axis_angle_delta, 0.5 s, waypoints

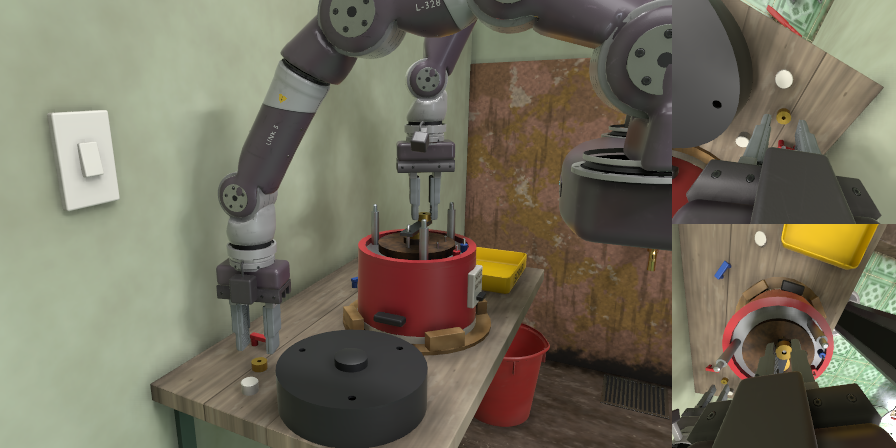R 381 -28 190, 0 0 -100, -89 -45 0, 21. L 522 273 45, 1 0 -100, 96 28 1, 36. Base. Camera 59 804 402, 50 -83 -25, -86 -51 -3

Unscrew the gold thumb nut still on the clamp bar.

right position: 0.0 0.0 -0.1; rotation: 0.01 0.00 1.00 64.7; gripper: 0.0
left position: 0.0 0.0 0.0
base: 0.0 0.0 0.0
